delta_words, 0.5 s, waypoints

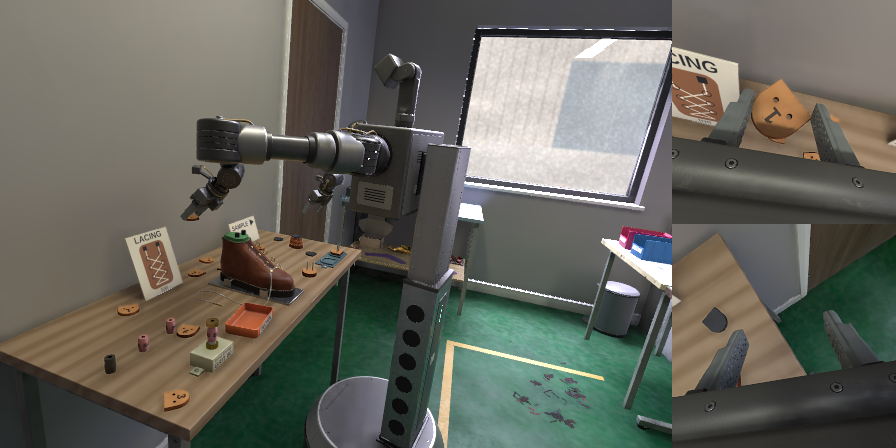R -81 401 1712, -44 82 38, 65 0 76, 76. L -443 324 1167, -66 72 21, 31 0 95, 58. Base. Camera 544, 2 26 97, 100 -9 0

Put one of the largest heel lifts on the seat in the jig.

R right 38 up 13 near 2 tipaway 3 ccw 29 tipleft 6 L right 71 down 28 away 118 cw 36 close 8 B500500500
